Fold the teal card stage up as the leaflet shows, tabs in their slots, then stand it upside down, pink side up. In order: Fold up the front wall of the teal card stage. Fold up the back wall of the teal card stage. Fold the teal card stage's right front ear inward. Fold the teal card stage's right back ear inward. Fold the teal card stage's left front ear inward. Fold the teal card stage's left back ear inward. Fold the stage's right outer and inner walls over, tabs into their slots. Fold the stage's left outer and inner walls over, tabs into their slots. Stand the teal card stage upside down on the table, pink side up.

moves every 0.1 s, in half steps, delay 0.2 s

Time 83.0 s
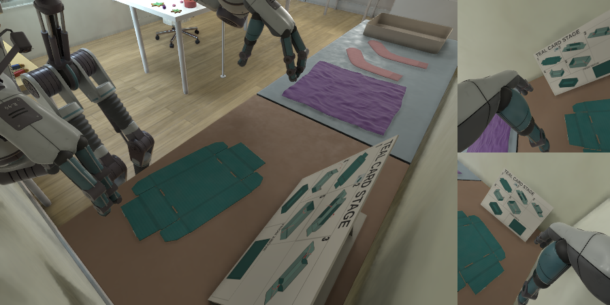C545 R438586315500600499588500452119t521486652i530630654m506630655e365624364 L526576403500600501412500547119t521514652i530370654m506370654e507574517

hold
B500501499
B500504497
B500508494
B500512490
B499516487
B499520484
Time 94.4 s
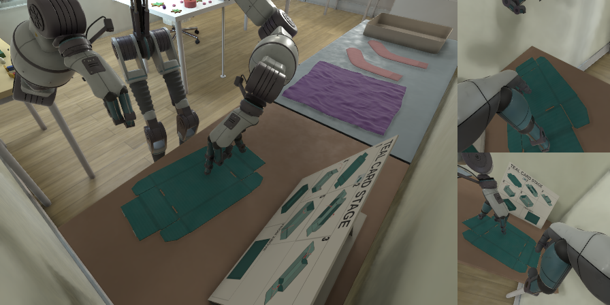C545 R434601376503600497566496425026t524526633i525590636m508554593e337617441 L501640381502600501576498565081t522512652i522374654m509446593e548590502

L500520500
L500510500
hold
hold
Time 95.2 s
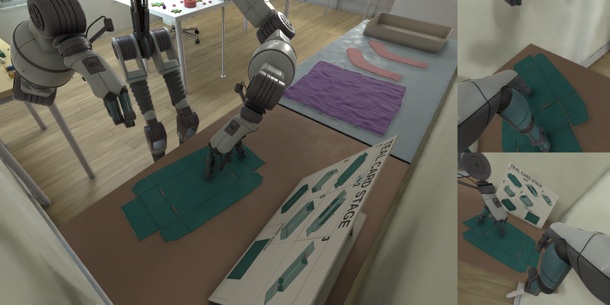C545 R434600376503600497566496425026t524526633i525590636m508554593e337617441 L501644381501600501576499565082t522512652i521374654m509446593e547592503

hold
hold
R517512508500496500500 L507510505e508494501
R536524521498494498500 L517508510502502498500
R555538533498492498500 L536508523502506498500
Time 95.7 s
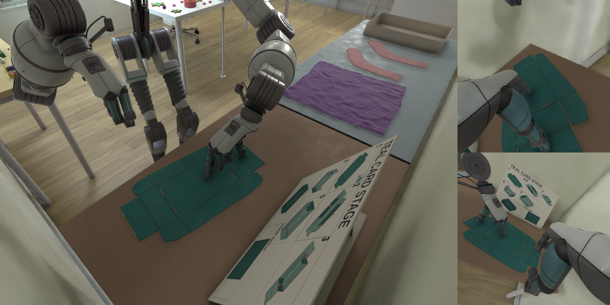C545 R434601376503600497566496425026t524526633i525590636m508554593e337617441 L501645381501600500576499565083t521512652i521372653m509446593e547592504

R568544540498492498500 L553508533502510500500i501500500
R574548543498490498500 L562508540502510500500
R575550545498490496500 L562508540502510500500t500501500i501501501
R575550545498490496500 L562510540502510500500
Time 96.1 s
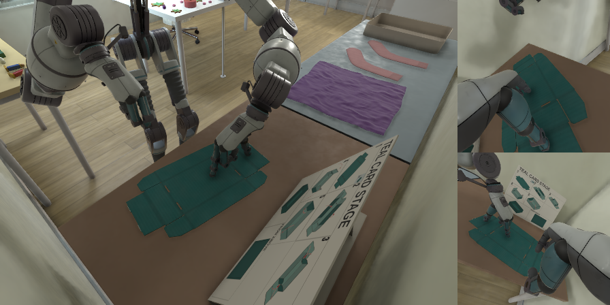C545 R444607382504600496569495428026t524526633i525590636m508554593e341621444 L507645385502600501579498562083t521511653i521370653m509446593e550591507

R575550545498490496500e540526536 L560510540502510500500t500501500
R575550545498490496500 L562508540502510498500i500502501
R575552545498490496500 L560508540502510498500
R570556541498490498500 L549508531i501503501
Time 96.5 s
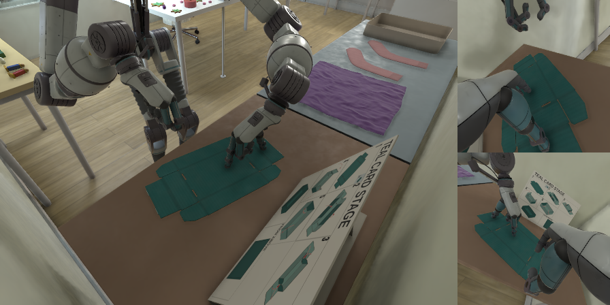C545 R459617391506600495574492433026t524526633i525590636m508554593e348626450 L518645393501600500583499556083t521512652i522370653m509446593e555589514

R566558540498492498500 L532510521502504500500i501504502
R564560538498492496500 L513514509t501501500
R562562536500494496500 L500518500504502498500i501505502
R551566527500496498500 L496522498504502496500t501500500
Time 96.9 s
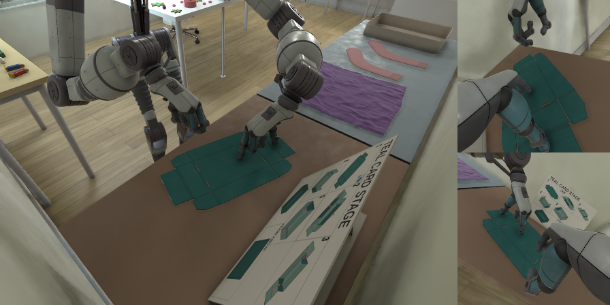C545 R474629400507600494578490439026t524526633i525590636m508554593e355630457 L528645399501600500585499552084t521512652i522370653m509446593e558588519

R538568514 L498528500505500493500
R520558504 L500530502505500493500t500498500
R510544497
R503530494 Lt500497501
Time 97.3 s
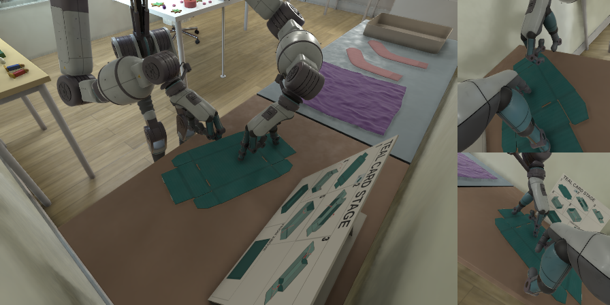C545 R484642406508599493580489441026t524526633i525590636m508554593e360633463 L528645399501600500586499552085t522514652i521372653m509446593e558588519

R501522494 Li501504501
R501512494 Lt500496501
Lt500495501
Li501505502
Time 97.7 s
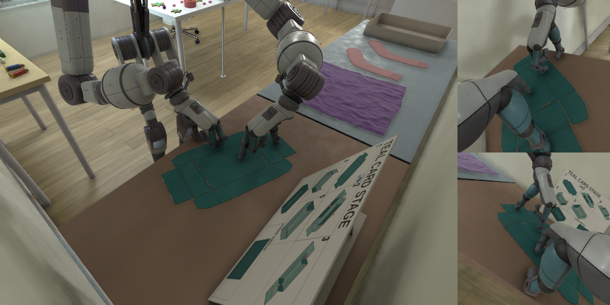C545 R485649406509599493580489441026t524526633i525590636m508554593e359633465 L528645399501600500586499551085t521514652i521372653m509446593e558588519

Lt501495501
Lt501494501
R504504496t500500501 Lt501493501i502506502
R511504491 Li502506502
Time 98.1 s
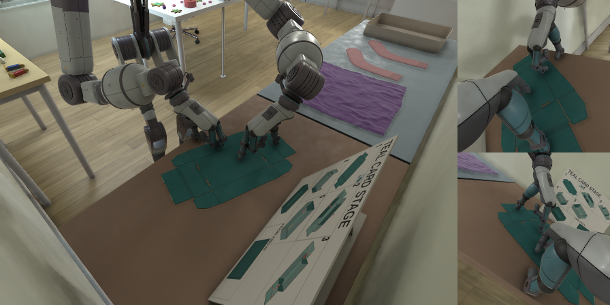C545 R485649406509599493580489441026t524526633i525590636m508554593e359633465 L528645399501600500586499551085t521514651i521371653m509446593e558588519

R517502486
R518502482 Lt501495501
R516504480 Li502508502
R512504479 Li502508503
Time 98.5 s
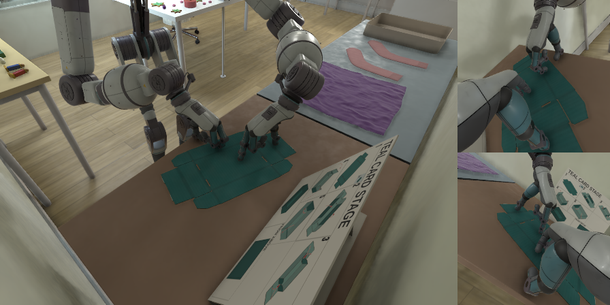C545 R487649405509599493580489441026t524526633i525590636m508554593e360633465 L528645399502600500586499551082t522511652i521371653m509446593e558588519

R510504477
R506504481 Lt500495501i502509503
hold
Rt499502499 Lt500495501
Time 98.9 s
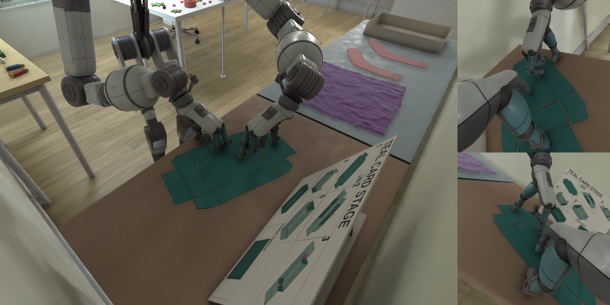C545 R489649402509599494580489441027t525525634i525590636m508554593e363633462 L528645399502600500586498551081t522510652i521371653m509446593e558588519

R504504496
R504502496t499503499
R504498496t499503499 Li504506502
R503494494t499503499
R503490494 Lt500495501i504505502
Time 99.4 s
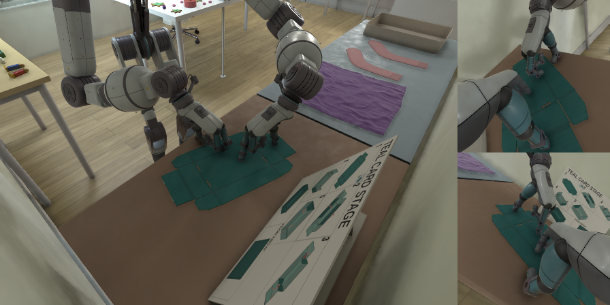C545 R489648401509599493580489441027t525525634i525590636m508554593e363633462 L527645398502600500585499552080t522510652i520374654m509446593e558588519

R505488493t498504498
R505486491500498500500
R505486491 Li504504502
R503488494t499505498
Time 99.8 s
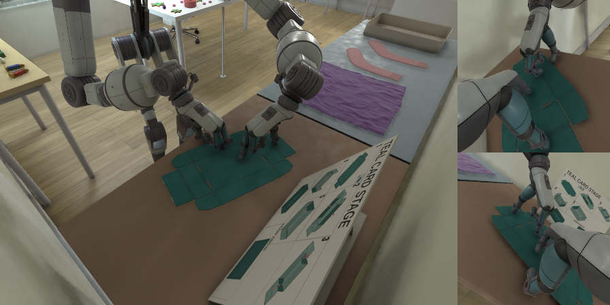C545 R489646401509599493580489441027t524525634i525590636m508554593e364633461 L527644398502600500585499552080t522510652i521374654m509446593e558588519

R497498510t499505498
R489512531t501500500
R487524531t501497501 Lt499495501i504505502
R491528515
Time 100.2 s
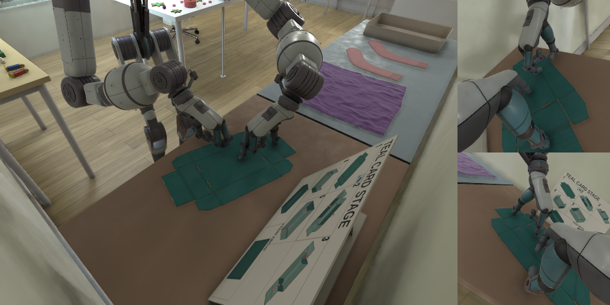C545 R489645402509599493581489442023t523529632i525590636m508554593e364633461 L528644398502600500585498552080t523509652i521372653m509446593e558588519

R501520494
R510510483
R514502477
R514500475 Lt499495501
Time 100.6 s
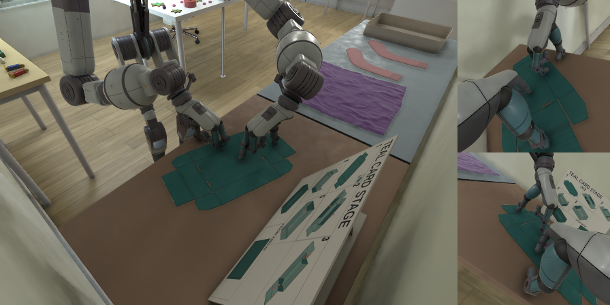C545 R488649405509599493581489442026t524526633i525590636m508554593e361633465 L528644398502600500585498552080t522509652i522372653m509446593e558588519

R508492481
R503482490
R501476488
R502472484502500502500
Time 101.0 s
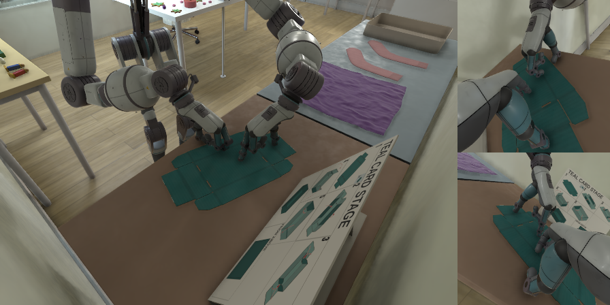C545 R489647402509599493581489442027t525525634i525590636m508554593e363633462 L528644398502600500585498552080t522509652i522372653m509446593e558588519

R505472473 Lt499497500i504506502
R507472465 Lt499495501
R510480459502500502500
R512488455502500504500 Lt498497501
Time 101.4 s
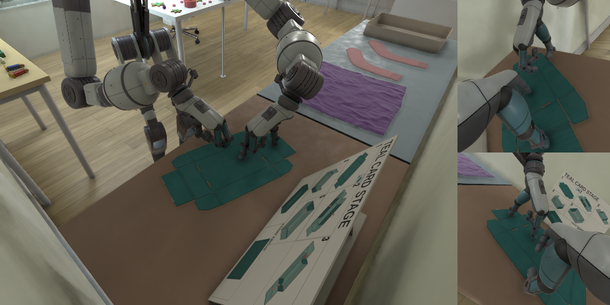C545 R490641398508599494581490442026t524526633i525590636m508554593e366632458 L528644398502600500585498552079t522509652i522373653m509446593e558588519

R514498452
R516506452502500502500 Li503504501
R516516454
R516522458500500502500 Li503503501
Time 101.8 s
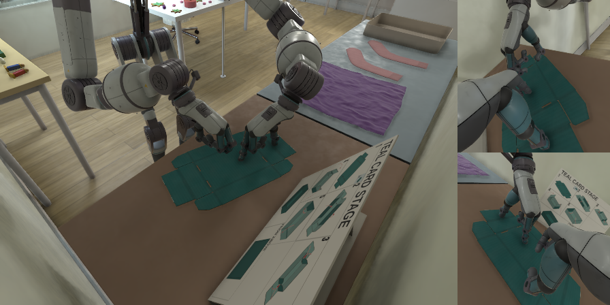C545 R492639389506600495581492442026t524526633i525590636m508554593e370630451 L527644398502600500585499552080t522510652i522374654m509446593e558588519

R515526466
R511522473 Li503502501
R508502477500498500500
R507480471502496502500
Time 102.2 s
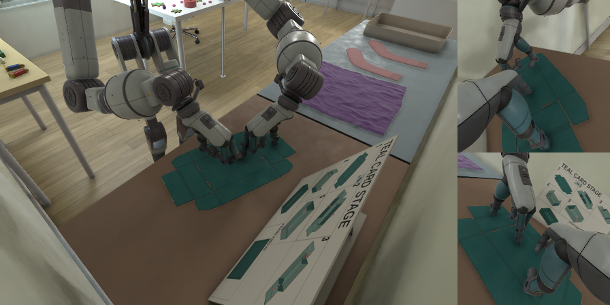C545 R495643382505600496581493442026t524526633i525590636m508554593e374628446 L527644398502600500585499552080t522510652i522374654m509446593e558588519

R514474452503486506500
R522484432505474510500 Li504502500
R528492417505466512500 Li504501500
R532498413507464513500
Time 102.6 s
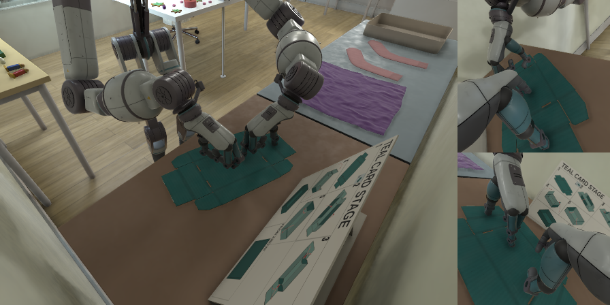C545 R496640375503600497585496447026t524526633i525590636m508554593e377626440 L527644398502600500585498552079t522509652i521373654m509446593e558588519

R532504415507466513500 Li503500500
R530508419507468511500 Li503499499
R526524431505474508500
R521536446503482506500 Lt498497500i503498499
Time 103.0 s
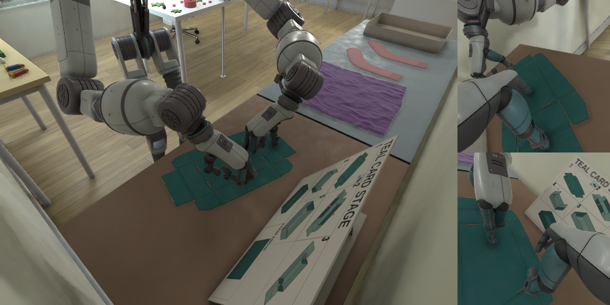C545 R502639358493600501595507470026t524526633i525590636m508554593e386614421 L528644398502600500585498552079t522509652i522373654m509446593e558588519

R513544471500490502500 Li503497499
R505538489
R500532502 Lt498496501i503496499
R498524502 Lt499495501
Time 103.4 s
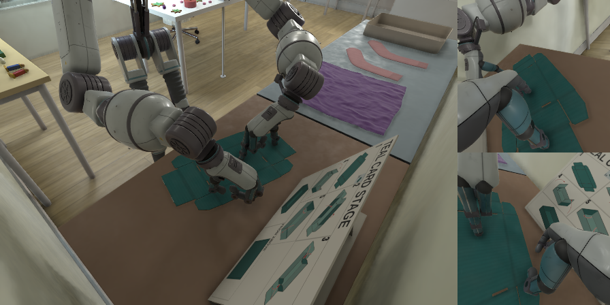C545 R506645349490599502598511481026t524526633i525590636m508554593e395606414 L528645398502600500585498552079t522509652i522372653m509446593e558588519

R500516500 Li504496498
Lt499497501
Lt499497501
R500508498
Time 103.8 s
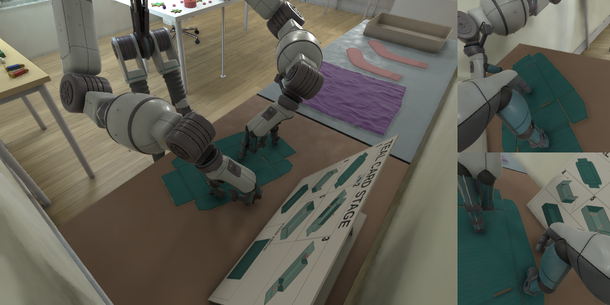C545 R505648350490600501598510481026t524526633i525590635m508554593e394607415 L528644399503600501585497552079t522507653i521370653m509446593e558587519

Lt499499500
hold
Ri499501501
Li504496498
Lt499498500
hold
Li504495498
Ri500502501 Lt499497501
Lt499499500
Lt499498500i504495498
Ri499502501 Lt499497501
Lt499499500i504495498
Lt499498500
Li504495498
hold
Li503495498
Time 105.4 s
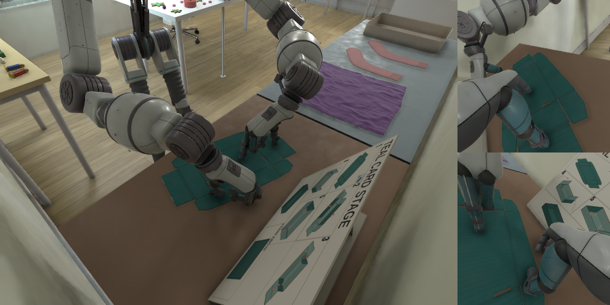C545 R505648350491600501598509481026t524526633i525590635m508554593e394608415 L528645399503600500585498552079t522508652i522370653m509446593e558587519

hold
Lt500498501
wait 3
Lt500499500
hold
hold
Ri499503501 Lt500498501i503494498
hold
Lt500498500
Lt500500499i503495498
R498508502
R491504513502498502500 Lt500499500i503496498
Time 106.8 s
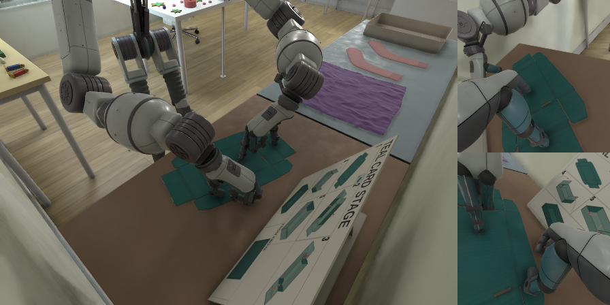C545 R505648350491600501598509481026t524526633i525590635m508554593e394608415 L528644399503600501585497552079t522507653i522369652m509446593e558587518

R486504519 Lt500498501i503496498
R486504519500498502500
R488504517i500499501 Lt500499500
R490506519i500498500
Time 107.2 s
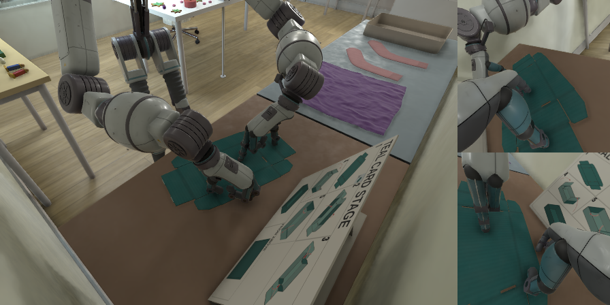C545 R503648353490600502598510482027t524526633i524593636m508554593e392609416 L528644399503600501585497552079t522507652i522370653m509446593e558587518

R492508519i500496499 Lt500499500
Lt500498501i499496498
Ri501494499 Li499496498
Ri501494498 Li498495497
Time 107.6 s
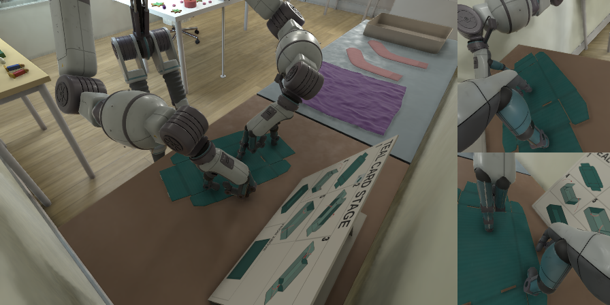C545 R501648355490600501598510482028t524526633i524595636m508554593e389610418 L527644399502600501586498551079t522508652i526370653m509446593e558587518

Ri501493498 Lt500499500i497495497
Ri501493498
Ri501493498 Lt500498500i496495497
Ri501493498
Ri501493498 Lt501499500i495496497
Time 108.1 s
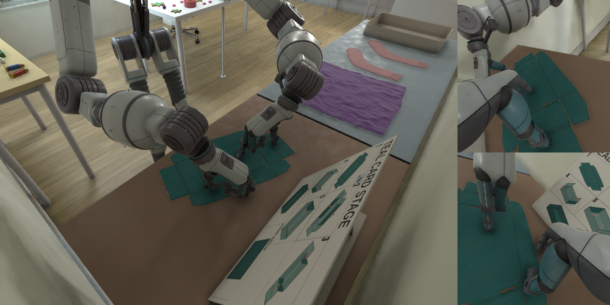C545 R501648355490600501598510481027t524526633i524593636m508554593e389610418 L527644399502600501586498550079t522507653i526370653m509446593e558587518

Li494496497
Ri501493497
Li493497497
Lt501498501
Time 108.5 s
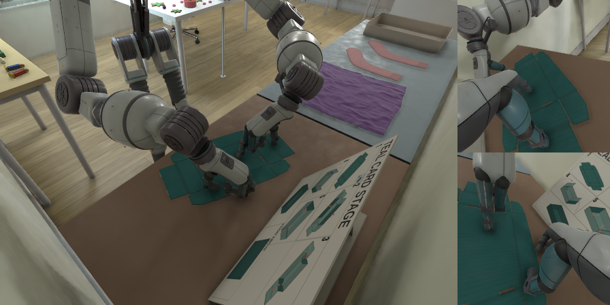C545 R501648355490599501598510481026t524526633i524591636m508554593e389610418 L527644399502600501587498550079t522507652i525369653m509446593e558587518

Li494498498
Li495498498
Li495498498
R502504504 Lt501498500i496499498
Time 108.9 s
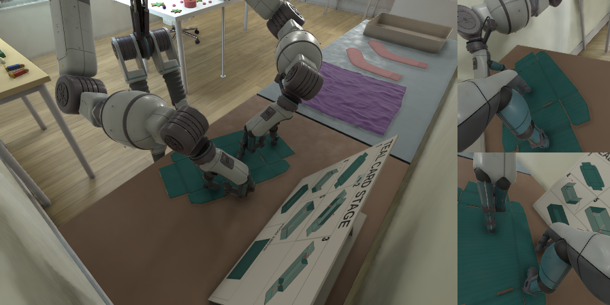C545 R501648356490599501598510482026t524526633i525590635m508554593e389610418 L527645399503600501587497550080t522508653i521369652m509446593e558587518

R513502505502506500500i501495499 Li496499498
R527500507502514500500 L506530499
R548500518500512500500 L504532500t501496501i497499498
R563502524i500498499 L504532500503496494500
R559506525i499503501 L504532502i499500499
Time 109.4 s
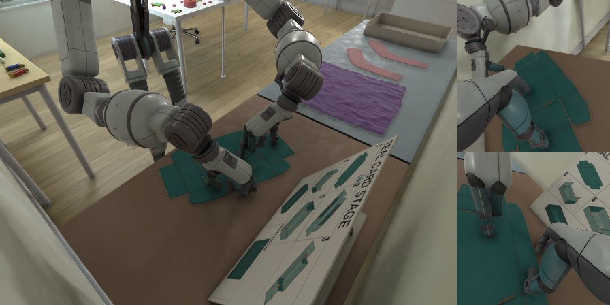C545 R504648357490599503596510476024t524526633i525586634m508554593e390611418 L527645399503600501587497550080t522508652i519368652m509446593e558587518

R542510520i499505501 Li500500499
R520510518 L504532502506496495500i501500500
R502506516 Li501501500
R493506515 Li501501500
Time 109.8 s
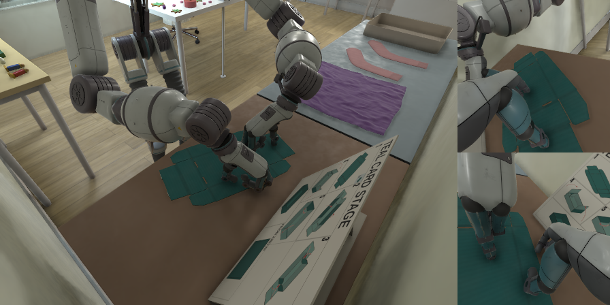C545 R514648362490599502596510475025t524526633i525589634m508554593e398611420 L527645399503600501586497550080t522508652i519368651m509446593e558587518

R493506515i500501501 Li501501500
R497506508 Li502501500
Lt502496501i502502500
R500502498
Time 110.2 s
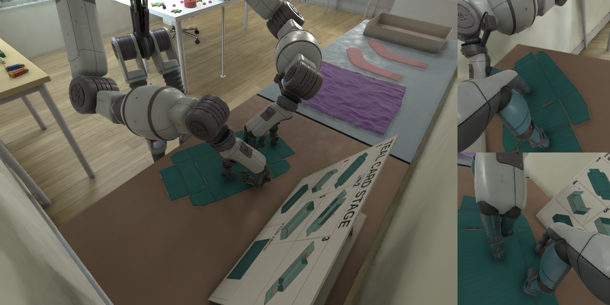C545 R513648366491600502596510475026t524526633i525590635m508554593e397613422 L527645399503600501586497551080t522508652i520368652m509446593e558587518

R500500498
R502496498
R502492498 Li502502501
R502490500
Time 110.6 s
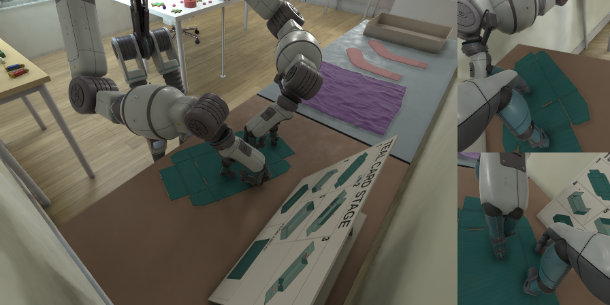C545 R513648366490600502596510475026t524526633i525591635m508554593e396613422 L527645399503600501586497551080t522508652i521368652m509446593e558587518

R500490502 Li502503501
R500490502
R500490502
R500494500 Li502503501
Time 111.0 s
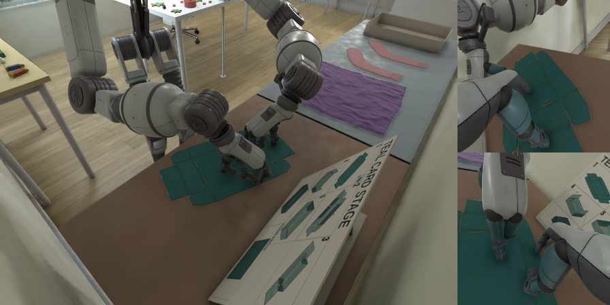C545 R513645367490600502596510475026t524526633i525591635m508554593e396613422 L527645398503600501586497551080t522508652i521368652m509446593e558587518

Lt501496501
Li502504501
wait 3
Lt501496501
R504508496
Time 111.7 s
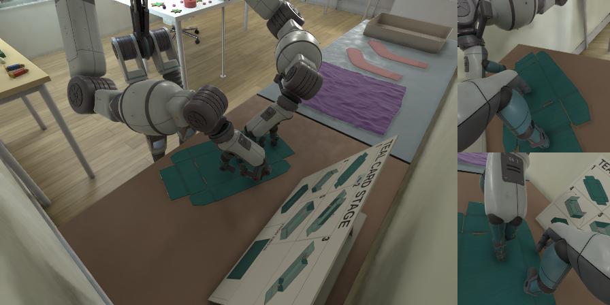C545 R512643367490600502596510475026t524526633i525591635m508554593e395613421 L527645398503600501586497551080t522508652i521369652m509446593e558587518

hold
R504506496
Lt500497500
hold
hold
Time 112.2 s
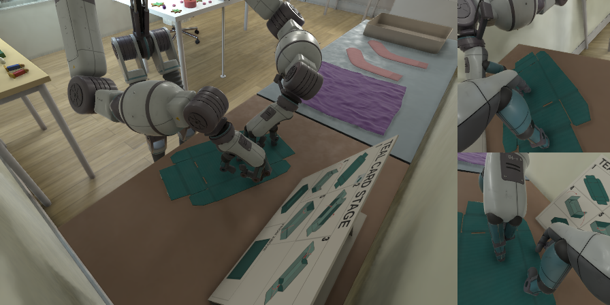C545 R512644367490600502596510475026t524526633i525591635m508554593e396613421 L527645398503600501586497551080t522508653i521369652m509446593e558587518

Lt500498500
hold
Li501504501
Lt500496501
hold
Lt501497501
hold
Li502504501
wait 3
Lt501496501
hold
R503506488
R502508458500498502500
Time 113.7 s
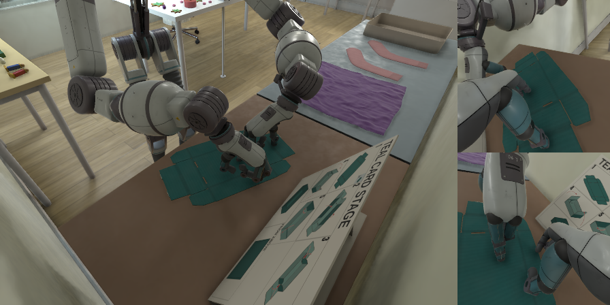C545 R512644367490600502596510475026t524526633i525591635m508554593e396612421 L527645398503600500586497551081t522509652i521369652m509446593e558587518

R494510432500496502500
R473516432 Lt501496501i502504501
R459524452
R463526473
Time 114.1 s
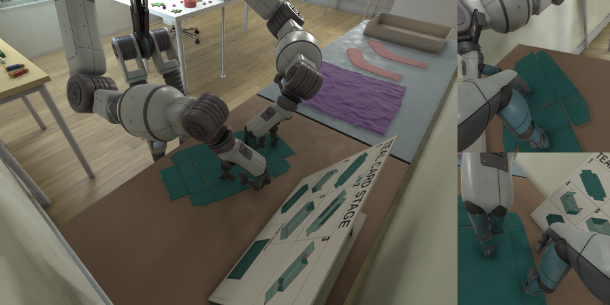C545 R511645358489599502597511477026t524526633i525591635m508554593e397610418 L527645398503600500586497551080t522508652i522369652m509446593e558587518

R477520488 Lt500496500
R488514503
R491508515
R490506521 Lt500497500
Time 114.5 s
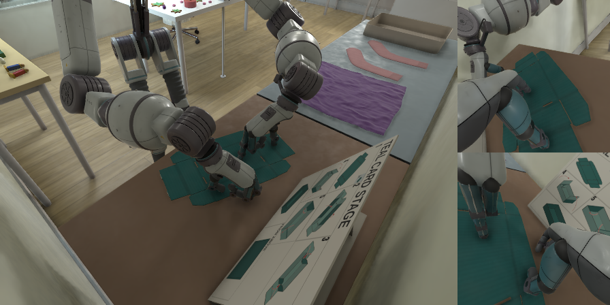C545 R505648354490599502597510477026t524526633i525591635m508554593e393609417 L527645398503600500586497552081t522509652i522369652m509446593e558588518

R490502519502498500500 L502534504
R495492511504496500500i500499500 Lt500498500
R499484506504492500500
R501474506506486499500i501496498
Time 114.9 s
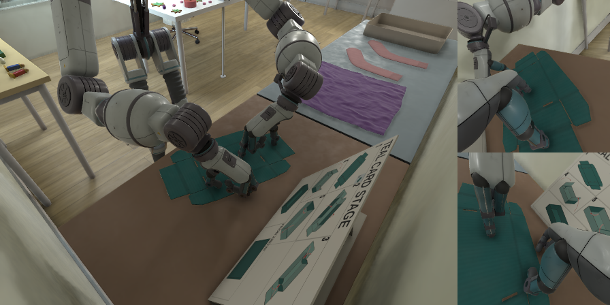C545 R502648357490600502597510477027t524526633i524593636m508554593e389611419 L527645399503600501586497551081t522509652i523369652m509446593e558587518

R497472508508482499500i501495498 Li499503500
R491470515510476499500i501494498 Li498503500
R488474517512472499500i500499500
R484480522512470499500
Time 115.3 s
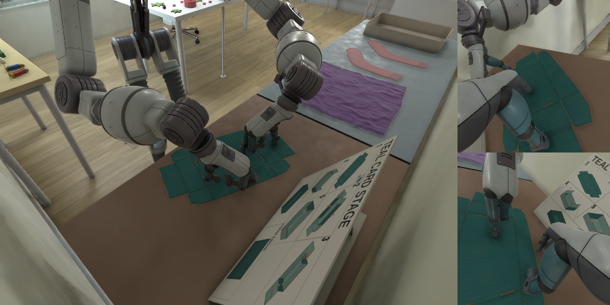C545 R501642359491599505599510487026t524526633i525590635m508554593e389609417 L527645399502600501586498551081t522509651i523370653m509446593e558587518

R484492524512472499500i500502501 Li499503500
R483502528512472501500
R483510530512474501500 Li498502500
R485518530512478501500 Lt501497501
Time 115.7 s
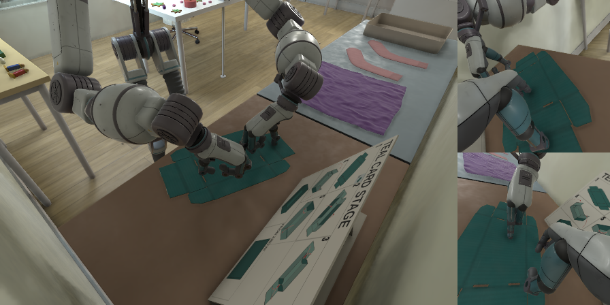C545 R498638365490599509599509507026t524526633i525590635m508554593e387607414 L527645399502600501586498551081t522510651i522370653m509446593e558587518

R487524527510482501500
R490528521 Li498502500
R491522515 Li498502500
R495502509
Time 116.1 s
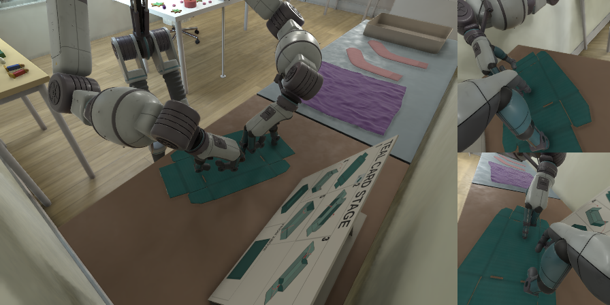C545 R494641371488598514597508523026t524526633i525590635m508554593e386608414 L527645399502600501586498550081t522510651i522370652m509446593e558587518

R500478502
R500462500 Li498501500
R494460503
R480466504
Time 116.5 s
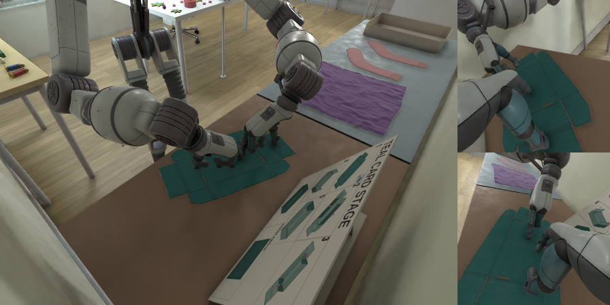C545 R493639374488598514597508523026t524526633i525590635m508554593e384609415 L527645399502600501586498550081t522510652i522370652m509446593e558587518

R474478506
R484492504
hold
hold
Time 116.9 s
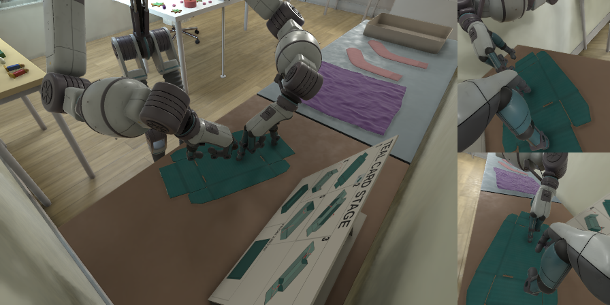C545 R489632375488598514597508523026t524526633i525590635m508554593e381608414 L527645399503600501586497550081t522509652i521370652m509446593e558587518

Lt502498501
Li499502500
R502504496 Lt502498500i499502500
hold
hold
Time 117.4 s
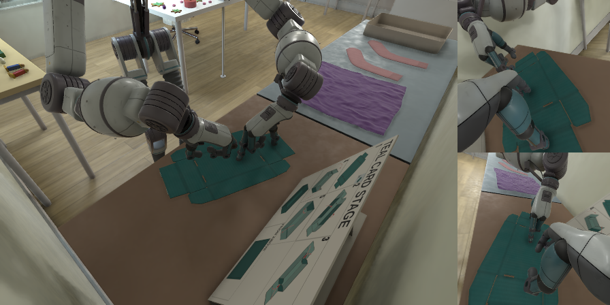C545 R489632375488598514597508523026t524526633i525590635m508554593e380608414 L527645399503600501586497550081t522509652i521370652m509446593e558587518

hold
Li499501500
hold
Lt502497501
hold
hold
Lt503497501
hold
hold
hold
hold
Li498500499
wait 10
Lt503498500
hold
Lt504498501
Li499500499
